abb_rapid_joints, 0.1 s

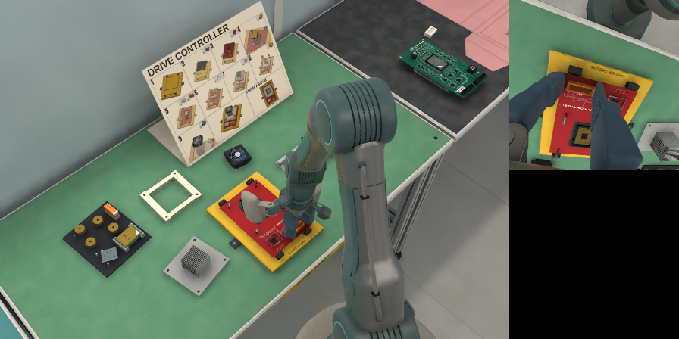R joints 23 29 132 11 23 -38, 391 -135 31, -1 9 -100, -8 99 9, 48. Torso joints 175. Base. Camera -120 407 1273, 46 -38 -80, -63 -78 1
MoveAbsJ [23.3,28.7,131.5,11.2,22.5,-38.4], vmax, fine, tool0;
g_MoveTo 47.9;
Set_torso [175.2];
Set_base [0.0,0.0,0.0];

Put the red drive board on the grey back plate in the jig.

MoveAbsJ [23.0,28.5,131.7,11.7,22.7,-38.6], vmax, fine, tool0;
g_MoveTo 47.6;
